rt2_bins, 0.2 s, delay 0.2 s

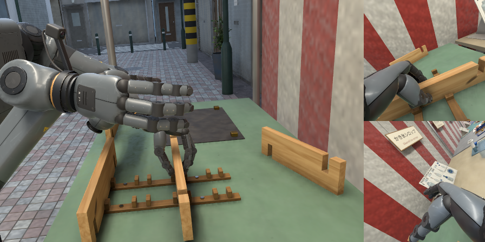R 533 -257 1092, 89 43 -15, 43 -90 -5, 96, tips 17 -13 122, 29 106 123, 6 107 125, -18 107 121. L 531 -56 866, 19 -28 -94, -98 -16 -15, 17, tips 17 -24 124, 24 -57 125, 6 -58 125, -14 -59 121. Base. Camera 576 -745 1196, -5 95 -30, 100 3 -7

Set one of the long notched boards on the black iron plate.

0 128 128 128 128 128 128 0 128 128 128 128 128 128 128 128 128 128 128 128 128 129 140 128 128 128 255 130 108 120 127 137 123 128 134 126 128 130 128 128 128 128
